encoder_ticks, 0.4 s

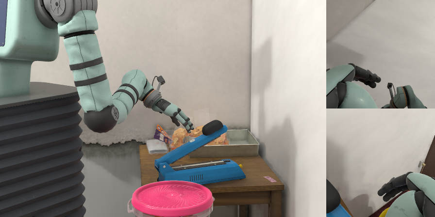R joints 10 13 -20 108 93 131 -94, 432 -302 201, 56 -19 -80, -31 -95 1, 62, tips 13 2 105, 18 77 105, 3 77 105. L joints 23 44 -57 80 -19 80 89, 338 107 264, -45 -88 18, -85 36 -38, 81, tips 13 10 103, 18 -89 104, 3 -89 105. Torso joints 209. Camera -807 -1321 597, 73 65 -21, 66 -75 -2
2163,2192,1822,3282,3104,3533,982,62,13,2,105,18,77,105,3,77,105,2310,2553,1401,2960,1826,2953,3061,81,13,10,103,18,-89,104,3,-89,105,209

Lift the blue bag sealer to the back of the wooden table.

2195,2202,1811,3252,3113,3549,996,62,13,2,105,18,77,105,3,77,105,2309,2553,1401,2961,1827,2952,3061,81,13,10,103,18,-89,104,3,-89,105,208
